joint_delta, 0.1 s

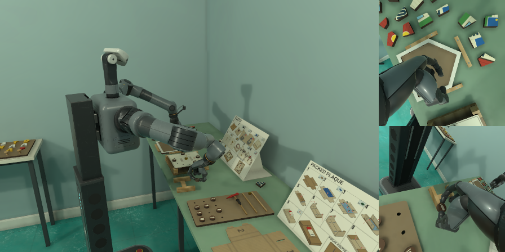R joints 39 88 -61 122 118 -58 -84, 382 -246 86, 0 0 -100, -35 94 0, 10, tips 17 28 107, 26 64 109, 6 45 64, -13 42 57. L joints 72 77 -94 90 102 -53 111, 601 355 108, 8 -70 -71, -8 -71 70, 14, tips 17 -25 107, 26 -68 109, 6 -44 74, -13 -40 67. Torso joints 704. Base. Camera -291 -1381 830, 46 83 -32, 87 -49 -2

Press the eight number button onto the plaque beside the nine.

R531414489507426510605490t501505498i500494498m500500500r500499500 L499499500498501500499499t500500500i500501500m500500500r500500500 B500500500
